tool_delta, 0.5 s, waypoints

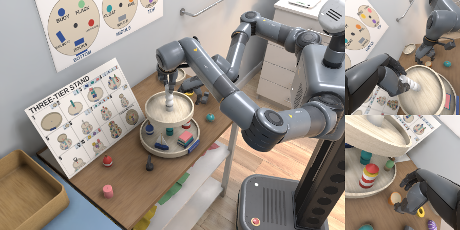R 75 898 1065, 0 100 1, -98 0 21, 49, tips 17 14 124, 26 79 125, 6 80 124, -13 40 67. L -11 703 918, 0 100 -1, 16 -1 -99, 22, tips 18 -27 123, 25 -65 124, 6 -66 125, -13 -42 57. Base. Camera 970, 0 68 74, 100 0 0

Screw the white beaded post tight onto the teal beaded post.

R499500501500500500501t500500500i500500500r500500500 L499499499501501501506t499504500i500497500m500496500r500501501 B500500500
